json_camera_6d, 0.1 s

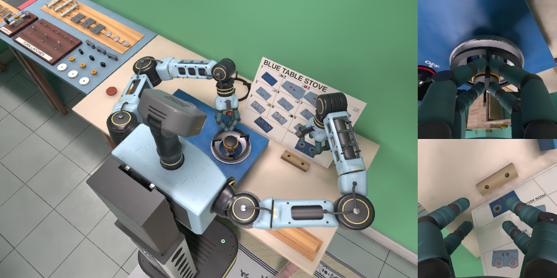R 359 17 1101, 3 53 85, -40 -77 49, 43, tips 18 -30 131, 19 30 131, -19 29 131, -19 -29 131. L 73 -50 1194, 10 83 54, 98 -17 8, 0, tips 18 9 130, 19 -7 131, -19 -9 131, -19 7 132. Base. Camera 1120, -3 -53 -85
{"right": {"position": [0.359, 0.017, 1.101], "rotation": [-0.915, 0.354, -0.192, -0.402, -0.772, 0.493], "gripper": 0.043, "thumb": [0.018, -0.030, 0.131], "index": [0.019, 0.030, 0.131], "middle": [-0.019, 0.029, 0.131], "ring": [-0.019, -0.029, 0.131]}, "left": {"position": [0.073, -0.050, 1.194], "rotation": [-0.156, -0.523, 0.838, 0.982, -0.171, 0.076], "gripper": 0.000, "thumb": [0.018, 0.009, 0.130], "index": [0.019, -0.007, 0.131], "middle": [-0.019, -0.009, 0.131], "ring": [-0.019, 0.007, 0.132]}, "base": [0.000, 0.000, 0.000]}

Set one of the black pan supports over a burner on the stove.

{"right": {"position": [0.359, 0.017, 1.101], "rotation": [-0.915, 0.354, -0.193, -0.402, -0.772, 0.492], "gripper": 0.044, "thumb": [0.019, -0.030, 0.131], "index": [0.019, 0.029, 0.131], "middle": [-0.019, 0.029, 0.131], "ring": [-0.019, -0.029, 0.131]}, "left": {"position": [0.074, -0.047, 1.199], "rotation": [-0.169, -0.503, 0.847, 0.981, -0.166, 0.097], "gripper": 0.000, "thumb": [0.018, -0.007, 0.123], "index": [0.019, 0.018, 0.116], "middle": [-0.019, 0.018, 0.115], "ring": [-0.019, -0.021, 0.114]}, "base": [0.000, 0.000, 0.000]}
